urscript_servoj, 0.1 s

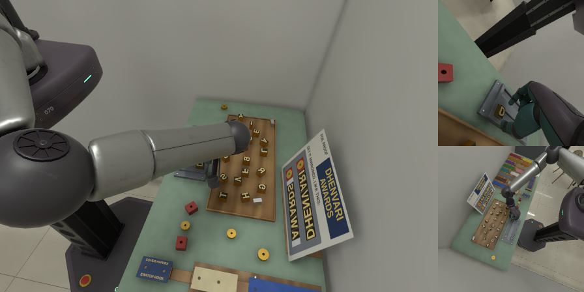R joints 36 101 62 89 -56 72 -147, 393 133 59, 2 40 -91, -100 2 -1, 22, tips 15 21 125, 16 71 126, 7 44 66, -10 40 60, -22 41 53. Torso joints 868. Base. Camera 546 -294 610, -14 67 -73, 98 22 1
servoj([0.6349, 1.7614, 1.0902, 1.5511, -0.9827, 1.2517, -2.5717])
rq_move(197)
set_thumb([0.015, 0.021, 0.125])
set_index([0.016, 0.071, 0.126])
set_middle([0.007, 0.044, 0.066])
set_ring([-0.010, 0.040, 0.060])
set_little([-0.022, 0.041, 0.053])
set_torso([0.868])
set_base([0.000, 0.000, 0.0000])

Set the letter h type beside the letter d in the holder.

servoj([0.7183, 1.7311, 1.1038, 1.6156, -0.9614, 1.1334, -2.3502])
rq_move(198)
set_thumb([0.015, 0.022, 0.124])
set_index([0.016, 0.072, 0.125])
set_middle([0.007, 0.043, 0.073])
set_ring([-0.010, 0.040, 0.063])
set_little([-0.021, 0.038, 0.057])
set_base([0.000, 0.000, -0.0001])
